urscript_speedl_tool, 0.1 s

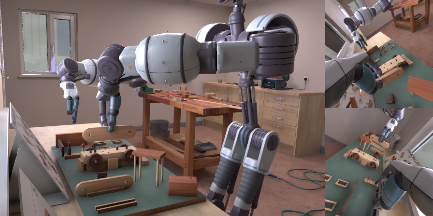R -401 259 1302, 2 100 -1, 30 -2 -95, 41, tips 22 16 153, 22 100 155, 9 54 93. L -175 220 973, 1 100 0, 46 0 -89, 6, tips 22 -47 151, 33 -73 154, 10 -73 153. Base. Camera 437, 0 15 99, 100 -3 0

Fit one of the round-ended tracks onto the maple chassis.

speedl(in_tool([0.000, 0.000, 0.000, 0.00, 0.00, 0.00]), a=5) # right
rq_move(167) # right
set_thumb([0.000, 0.000, 0.000]) # right
set_index([0.000, 0.000, 0.000]) # right
set_middle([0.000, 0.000, 0.000]) # right
speedl(in_tool([0.045, -0.216, -0.067, 0.00, 0.00, 0.00]), a=5) # left
rq_move(255) # left
set_thumb([0.000, 0.010, 0.010]) # left
set_index([0.000, 0.000, 0.000]) # left
set_middle([0.000, 0.000, 0.000]) # left
set_base([0.000, 0.000, 0.00])
